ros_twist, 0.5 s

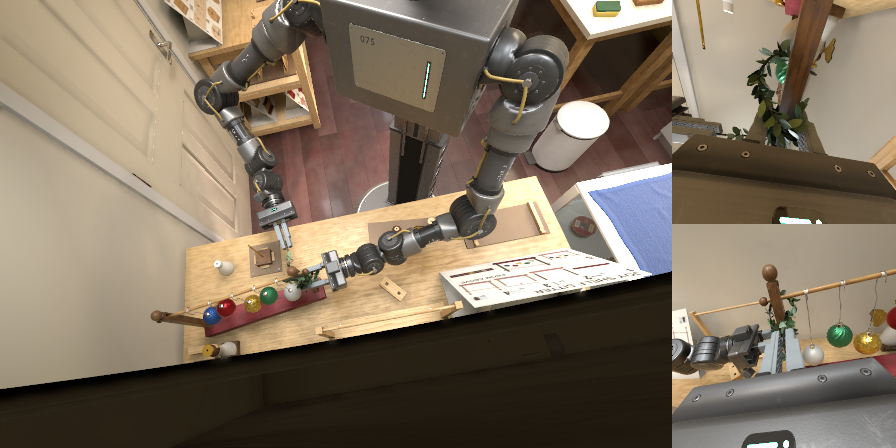R 543 -125 253, 64 77 -9, 77 -64 0, 7. L 603 -42 191, 75 -66 6, 66 75 0, 34. Base. Camera 655 253 1104, -25 -30 -92, -51 85 -14

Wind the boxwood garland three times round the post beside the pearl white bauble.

right_twist: {linear: {x: -0.083, y: 0.077, z: 0.002}, angular: {x: -0.13, y: 0.13, z: -0.37}}
right_gripper: {position: 0.006}
left_twist: {linear: {x: 0.000, y: 0.000, z: 0.000}, angular: {x: 0.00, y: 0.00, z: 0.00}}
left_gripper: {position: 0.031}
cmd_vel: {linear: {x: 0.000, y: 0.000}, angular: {z: 0.000}}
